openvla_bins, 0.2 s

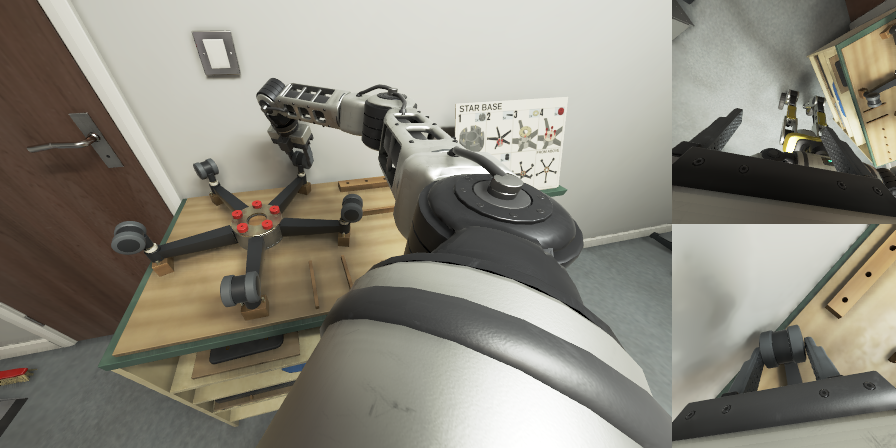R -110 -208 705, 16 41 90, 91 28 -29, 56. L -338 81 -141, 0 74 67, 50 -58 64, 110. Base. Head -60 42. Camera 449, 0 -74 -67

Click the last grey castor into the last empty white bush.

128 128 128 128 128 128 149 128 128 128 128 128 128 255 128 128 128 128 128
